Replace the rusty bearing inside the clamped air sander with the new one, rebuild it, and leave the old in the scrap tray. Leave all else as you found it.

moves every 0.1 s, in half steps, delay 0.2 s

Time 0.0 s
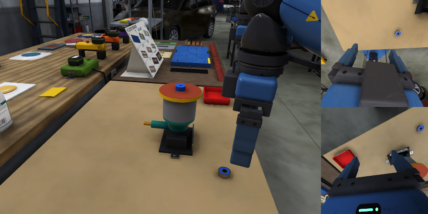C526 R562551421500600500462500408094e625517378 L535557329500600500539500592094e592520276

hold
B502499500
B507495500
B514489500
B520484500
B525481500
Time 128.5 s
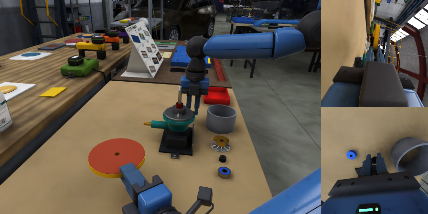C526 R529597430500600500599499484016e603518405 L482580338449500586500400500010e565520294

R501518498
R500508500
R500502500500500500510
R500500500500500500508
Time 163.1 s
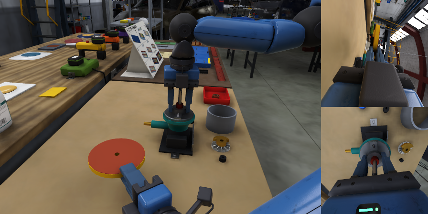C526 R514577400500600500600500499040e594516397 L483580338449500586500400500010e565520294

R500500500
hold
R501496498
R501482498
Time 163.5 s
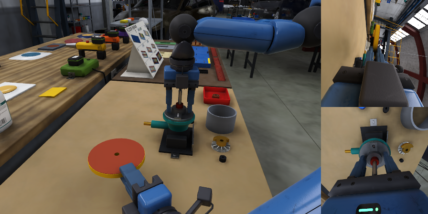C526 R514577400500600500600500499051e594516397 L482580338449500586500400500010e565520294

R500462500
R500440500
R502424501
R502418501
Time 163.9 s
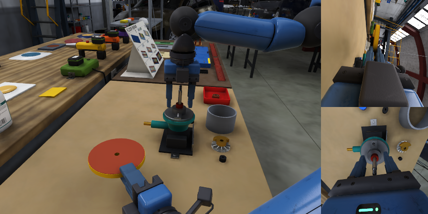C526 R514571400500600500600500499051e594516397 L482580338449500586500400500010e565520294

R505422510
R520450538
R534486568498502499492
R540522579498506499500
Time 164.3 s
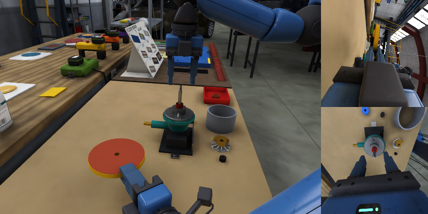C526 R515554402499600500600501499051e593515397 L482580338449500586500400500010e565520294

R540546579500508500480
R538562572500512500500
R533572563501514498488
R525580550503512500500
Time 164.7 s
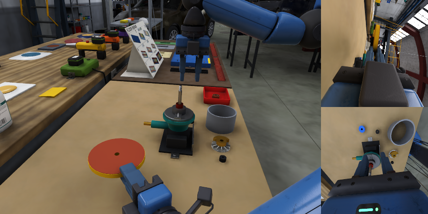C526 R524561419500600499600500494031e599517402 L482580338449500586500400500010e565520294

R520586538502510501500
R512588523
R505586510
R502564501
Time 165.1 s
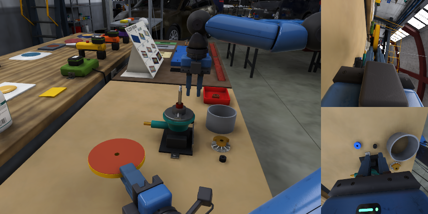C526 R529579429500600499599500485024e604519404 L482580338449500586500400500010e565520294

R501540498
R500518500
hold
hold
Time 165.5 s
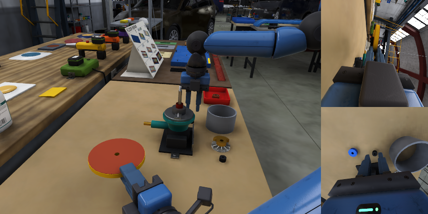C526 R529592430500600500599500485024e604519404 L482580338449500586500400500010e565520294

R501512498
R501528498
R500538500500502500500
R500540500
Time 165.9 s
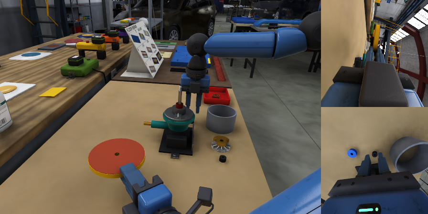C526 R529594430500600500599500485024e604519404 L483580338449500586500400500010e565520294

R500530500
R500520500
R500510500
R500502500500500500476
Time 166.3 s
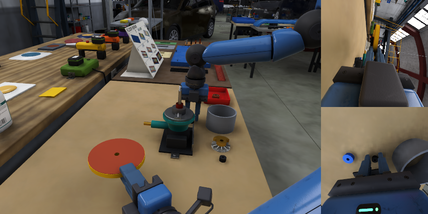C526 R529602430500600500599500484024e601518405 L482580338449500586500400500010e565520294

hold
R500500500
hold
hold
